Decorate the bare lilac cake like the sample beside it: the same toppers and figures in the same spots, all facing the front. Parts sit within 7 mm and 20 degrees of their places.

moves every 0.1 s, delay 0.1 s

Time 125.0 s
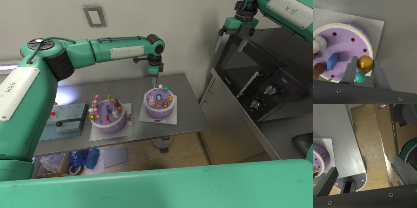C552 R586574389500600500600500507110e633540311 L501618381500600500511500599028e422550331

L500512499
L499510499
L499512498
L499514498
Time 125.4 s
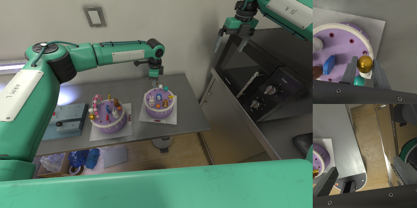C552 R586574389500600500600500507110e633540311 L501623382500600500511500599028e423553331

L499514499
L499511499
L499505499
L499500499
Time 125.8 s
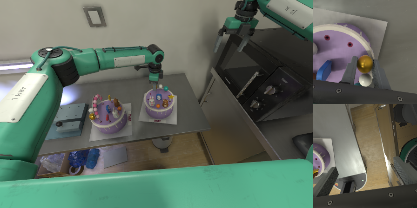C552 R586574389500600500600500507110e633540311 L501630381500600500511500599028e423557331

hold
hold
L499499499500500500517
hold
hold
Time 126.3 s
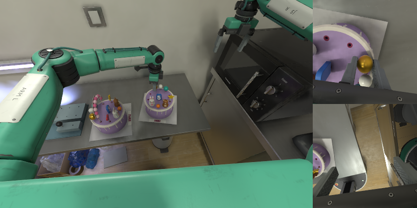C552 R586574389500600500600500507110e633540311 L501630382500600500511500599032e423557331

hold
L499493499
Re498501502 L499483499e502490500
L498469498e500483500
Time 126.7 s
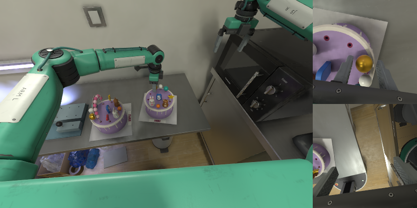C552 R586574389500600500600500507110e633540311 L501629382500600500511500599045e423557331

L496456497e496476498
L487450495
L475452492
L464462489
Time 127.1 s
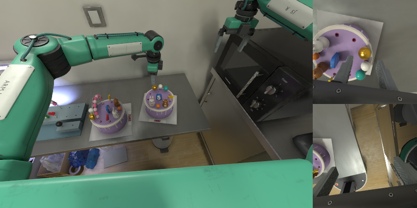C552 R586573389500600500600500507110e633540311 L498612381500600500511500599045e419546330

L454474487
L449485485500499500500e455492483
L447493484500498500500e456494481
L447497484499497500500e457499479
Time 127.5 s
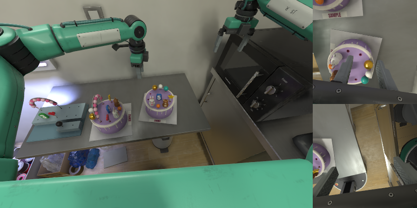C552 R586573389500600500600500507110e633540311 L480599376500600501511499599045e401540324

L447498484499497500500e458503477
L446499484500497500500e460502475
L446499485500497500500
L446499485499496500500
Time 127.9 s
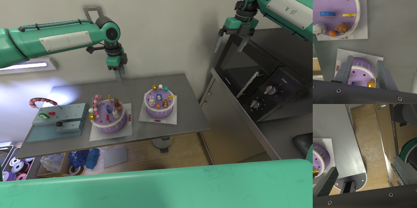C552 R586574389500600500600500507110e633540311 L453599369500600501505499600045e376540309

L447499484499496500500
L447499484500496501476e468503468
L447499484500496501500e471501467
L447498484500496500500e473503466
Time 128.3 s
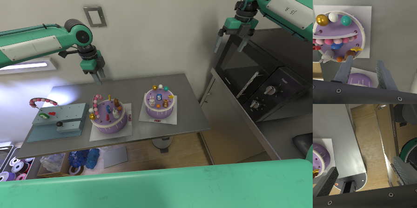C552 R586574389500600500600500507110e634540311 L432599363500600500500500600038e364541298

L447498484500495500500
L447499485500496500500
L447499485499496500500
L447499484499496500500
